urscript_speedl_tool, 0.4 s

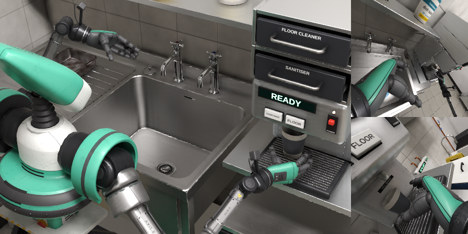R 309 1106 1302, 30 9 95, 95 -1 -30, 96, tips 15 -12 123, 21 105 124, 4 106 126, -12 107 122, -28 104 102. L -217 886 1579, 62 40 -68, -66 -21 -73, 96, tips 15 12 123, 21 -106 124, 4 -106 125, -13 -107 122, -28 -104 102. Camera 1181, -3 59 81, 100 5 0

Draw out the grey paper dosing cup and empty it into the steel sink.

speedl(in_tool([0.003, 0.001, -0.106, 0.00, 0.00, 0.00]), a=5) # right
rq_move(0) # right
set_thumb([0.000, 0.000, 0.000]) # right
set_index([0.000, 0.000, 0.000]) # right
set_middle([0.000, 0.000, 0.000]) # right
set_ring([0.000, 0.000, 0.000]) # right
set_little([0.000, 0.000, 0.000]) # right
speedl(in_tool([0.000, 0.000, 0.000, 0.00, 0.00, 0.00]), a=5) # left
rq_move(0) # left
set_thumb([0.000, 0.000, 0.000]) # left
set_index([0.000, 0.000, 0.000]) # left
set_middle([0.000, 0.000, 0.000]) # left
set_ring([0.000, 0.000, 0.000]) # left
set_little([0.000, 0.000, 0.000]) # left
